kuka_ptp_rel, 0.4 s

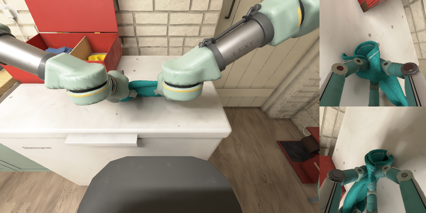R joints 123 15 -115 131 -148 90 97, 494 -28 76, 72 7 -69, -69 2 -72, 8, tips 0 -16 145, 9 4 142, -10 4 142. L joints 122 33 -120 140 -155 87 91, 493 129 65, 72 -7 -69, 69 2 72, 14, tips 0 16 145, 11 -5 142, -16 -5 144. Torso joints 217. Base. Head 0 48. Camera 104 1 401, 67 0 -75, 0 -100 0

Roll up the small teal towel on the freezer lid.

R: PTP_REL {A1 -0.56, A2 -0.57, A3 0.40, A4 2.14, A5 -0.07, A6 1.41, A7 1.74}
R: GRIP(9.3)
L: PTP_REL {A1 -0.29, A2 -0.04, A3 0.39, A4 2.38, A5 0.07, A6 1.46, A7 1.02}
L: GRIP(0.0)
